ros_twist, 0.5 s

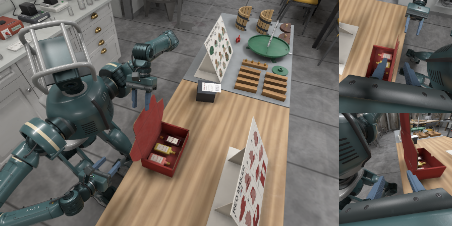R 289 -125 938, -14 93 -34, 98 19 9, 60. L 308 81 1099, 18 -45 -87, -98 -18 -11, 45. Base. Camera 702 -343 1706, -34 56 -75, 85 52 0

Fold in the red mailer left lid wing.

right_twist: {linear: {x: 0.001, y: 0.018, z: 0.000}, angular: {x: 0.00, y: 0.00, z: 0.00}}
right_gripper: {position: 0.060}
left_twist: {linear: {x: 0.012, y: -0.019, z: -0.123}, angular: {x: 0.00, y: 0.00, z: 0.00}}
left_gripper: {position: 0.020}
cmd_vel: {linear: {x: 0.000, y: 0.000}, angular: {z: 0.000}}
